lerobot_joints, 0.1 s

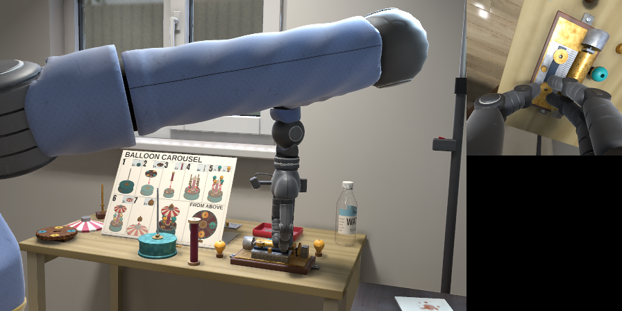R joints 109 51 -114 102 -78 10 115, 763 -376 69, 0 1 -100, 91 42 0, 8, tips 0 -17 176, 15 14 177, -15 14 178. Torso joints 454. Camera -418 -803 446, 89 43 -14, 43 -90 2
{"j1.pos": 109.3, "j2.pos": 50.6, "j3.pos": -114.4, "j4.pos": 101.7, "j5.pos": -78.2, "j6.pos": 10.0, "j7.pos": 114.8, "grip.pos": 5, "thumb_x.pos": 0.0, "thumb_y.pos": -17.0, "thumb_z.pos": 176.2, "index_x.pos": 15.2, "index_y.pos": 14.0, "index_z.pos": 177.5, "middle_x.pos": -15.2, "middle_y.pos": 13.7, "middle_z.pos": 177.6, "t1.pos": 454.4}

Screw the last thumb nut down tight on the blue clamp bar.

{"j1.pos": 108.3, "j2.pos": 50.9, "j3.pos": -112.7, "j4.pos": 101.7, "j5.pos": -79.0, "j6.pos": 9.4, "j7.pos": 137.9, "grip.pos": 0, "thumb_x.pos": 0.0, "thumb_y.pos": -9.6, "thumb_z.pos": 173.1, "index_x.pos": 15.2, "index_y.pos": 8.6, "index_z.pos": 175.3, "middle_x.pos": -15.2, "middle_y.pos": 7.5, "middle_z.pos": 175.3, "t1.pos": 454.4}
